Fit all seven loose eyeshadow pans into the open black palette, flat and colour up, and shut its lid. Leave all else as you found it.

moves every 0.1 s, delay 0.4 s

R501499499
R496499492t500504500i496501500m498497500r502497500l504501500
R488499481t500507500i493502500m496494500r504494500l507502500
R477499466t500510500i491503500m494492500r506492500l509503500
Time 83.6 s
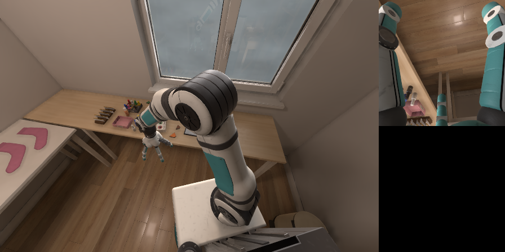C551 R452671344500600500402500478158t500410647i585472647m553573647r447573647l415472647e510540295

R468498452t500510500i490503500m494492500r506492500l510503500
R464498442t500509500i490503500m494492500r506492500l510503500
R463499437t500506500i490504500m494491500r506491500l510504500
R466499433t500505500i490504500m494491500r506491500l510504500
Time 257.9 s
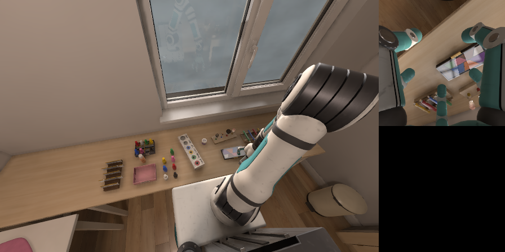C551 R593687334500600500480500598098t500443647i554482646m534546647r466546646l446482646e562536294

hold
hold
hold
hold
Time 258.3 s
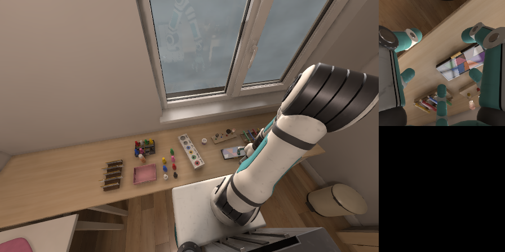C551 R593687334500600500480500598098t500443647i554482646m534546647r466546646l446482646e562536294

done
